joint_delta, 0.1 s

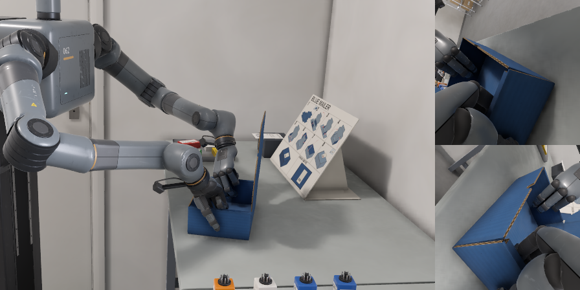R joints 32 54 -57 108 53 -40 -42, 563 -122 35, 46 -12 -88, 4 99 -11, 9, tips 17 33 123, 25 58 124, 6 59 124, -13 42 57. L joints 28 47 -46 104 64 -52 -64, 566 118 36, 45 5 -89, 14 98 13, 3, tips 17 -38 123, 25 -60 123, 6 -56 122, -14 -43 56. Torso joints 747. Base. Camera 757 -1373 600, -16 95 -27, 98 18 5

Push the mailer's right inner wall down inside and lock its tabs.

R504495492475540504477496t500504499i500500499m500500500r500500501 L503498499495505499494497t501471486i499520491m500508496r500500500
